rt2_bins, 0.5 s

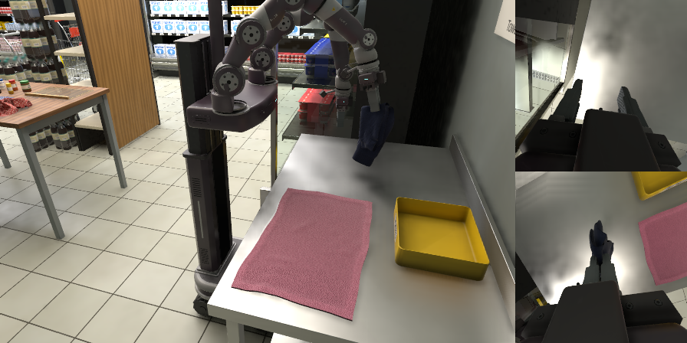R 538 -55 1146, 29 -6 -95, -22 -98 0, 7. L 398 277 962, 1 0 -100, 15 -99 0, 59. Base. Camera 521 -1278 1533, -28 83 -48, 95 31 -2

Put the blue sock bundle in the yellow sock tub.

0 185 48 148 121 100 149 241 128 128 128 128 128 128 96 128 128 128
